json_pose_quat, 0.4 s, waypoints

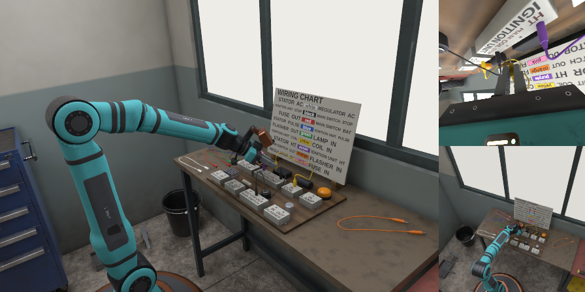R 530 -393 92, 27 -77 -58, 94 33 0, 9. Base. Camera -547 -692 658, 83 40 -39, 40 -91 -10
{"arm": {"position": [0.530, -0.393, 0.092], "rotation": [0.373, 0.514, 0.726, -0.265], "gripper": 0.009}, "base": [0.000, 0.000, 0.000]}

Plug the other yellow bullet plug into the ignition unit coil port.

{"arm": {"position": [0.529, -0.388, 0.072], "rotation": [0.377, 0.513, 0.723, -0.268], "gripper": 0.000}}
